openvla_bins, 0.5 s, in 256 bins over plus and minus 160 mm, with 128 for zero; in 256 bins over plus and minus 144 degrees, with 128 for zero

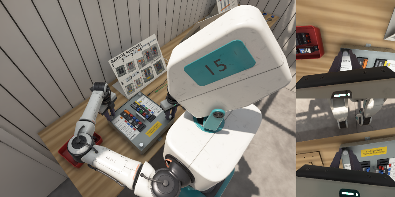R 132 106 996, 2 60 80, -87 41 -29, 30. L -223 109 1000, 1 61 79, 49 -70 52, 30. Base. Camera 946, -1 -60 -80

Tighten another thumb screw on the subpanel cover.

128 128 127 127 94 82 60 128 128 128 127 93 83 60 128 128 128
